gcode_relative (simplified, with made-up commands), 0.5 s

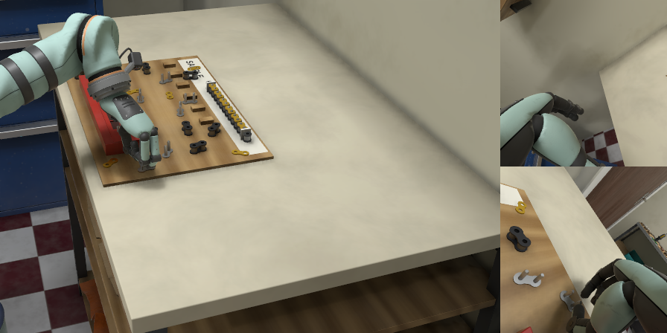R 303 -616 849, 0 0 -100, -2 -100 0, 5, tips 14 27 91, 15 52 91, 5 37 63. L 466 -56 1175, 0 0 -100, -100 0 0, 81, tips 13 10 103, 18 -89 104, 3 -90 105. Camera -212 -1378 1426, 59 60 -54, 73 -69 4

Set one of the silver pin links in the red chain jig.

T1 G91 G1 X0.2 Y-0.2 Z-5.9 A0.0 B0.0 C0.0 S0.0
T1 M100 (thumb) 0.0 1.5 0.0
T1 M100 (index) 0.3 -4.0 -0.1
